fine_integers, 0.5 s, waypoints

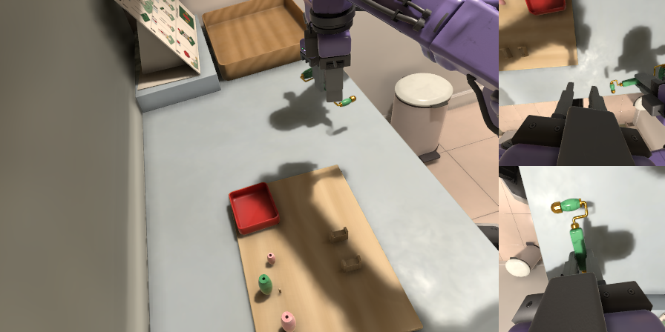R 495 -135 88, 0 0 -100, 84 55 0, 19. L 475 50 200, 0 0 -100, 7 -100 0, 31. Base. Camera 476 623 604, 23 -67 -71, -97 -15 -18
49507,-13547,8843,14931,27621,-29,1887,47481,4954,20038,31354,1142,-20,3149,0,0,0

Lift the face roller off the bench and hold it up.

49663,-12089,8889,17457,27811,-125,0,47497,4939,20028,31354,1135,-11,3149,19,0,-3
